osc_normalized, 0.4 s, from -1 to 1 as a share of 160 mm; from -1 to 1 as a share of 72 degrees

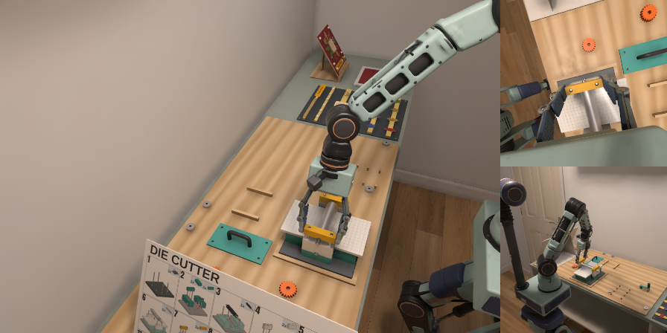R 446 115 962, 0 26 -97, 100 1 0, 79. Base. Camera 338 681 1657, 35 -67 -65, -90 -43 -4

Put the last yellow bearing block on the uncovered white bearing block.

[0.000, 0.000, -0.023, 0.000, 0.000, 0.000, 0.00, 0.000, 0.000, 0.000]
